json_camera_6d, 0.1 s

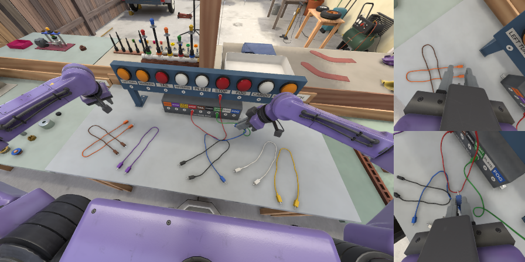R 201 -27 607, -42 26 87, 54 -69 47, 12. L -424 -133 610, -27 13 95, 84 -45 30, 30. Base. Head 7 56. Camera 624, 0 -56 -83
{"right": {"position": [0.201, -0.027, 0.607], "rotation": [-0.726, -0.671, -0.151, 0.545, -0.694, 0.470], "gripper": 0.012}, "left": {"position": [-0.424, -0.133, 0.610], "rotation": [-0.469, -0.883, -0.009, 0.842, -0.450, 0.299], "gripper": 0.030}, "base": [0.000, 0.000, 0.000], "head": [0.123, 0.979]}

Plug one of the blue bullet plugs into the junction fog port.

{"right": {"position": [0.203, -0.036, 0.622], "rotation": [-0.598, -0.799, -0.065, 0.722, -0.573, 0.388], "gripper": 0.000}, "left": {"position": [-0.424, -0.133, 0.610], "rotation": [-0.469, -0.883, -0.009, 0.842, -0.450, 0.299], "gripper": 0.030}, "base": [0.000, 0.000, 0.000], "head": [0.123, 0.978]}
